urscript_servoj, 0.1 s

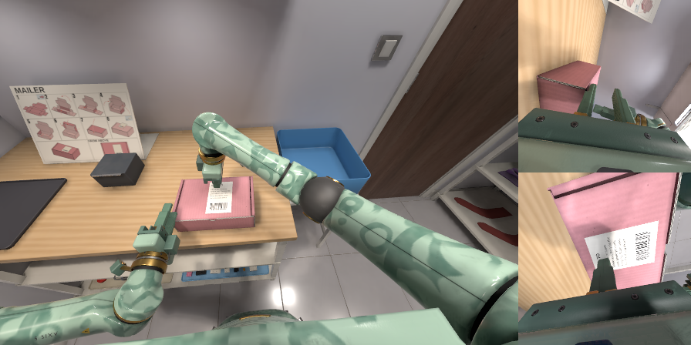R joints 63 -13 -54 64 86 -126 13, 490 101 97, 3 11 -99, -100 2 -3, 0. L joints 29 59 -87 133 -31 -95 41, 394 220 104, 99 -2 -11, 11 0 99, 30. Torso joints 360. Base. Head -5 49. Camera 136 -6 544, 66 -5 -75, -8 -100 0
servoj([1.0987, -0.2208, -0.9465, 1.1144, 1.5013, -2.1917, 0.2341]) # right
rq_move(255) # right
servoj([0.5119, 1.0247, -1.5125, 2.3210, -0.5331, -1.6539, 0.7201]) # left
rq_move(185) # left
set_torso([0.360])
set_base([0.000, 0.000, 0.0000])
set_head([-0.0812, 0.8505])

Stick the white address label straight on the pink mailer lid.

servoj([1.0938, -0.2264, -0.9469, 1.0680, 1.4519, -2.1311, 0.1695]) # right
servoj([0.5211, 1.1754, -1.5134, 2.2993, -0.6027, -1.5577, 0.8389]) # left
